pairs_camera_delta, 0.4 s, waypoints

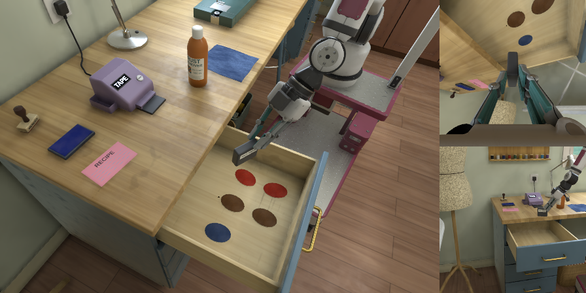R 98 -21 703, -53 71 46, 56 70 -44, 22. Camera 856, 5 -63 -78

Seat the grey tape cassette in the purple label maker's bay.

position x=-124 y=-72 z=-13 rotation rx=+1.7 ry=+10.6 rz=+15.6 grip=-6
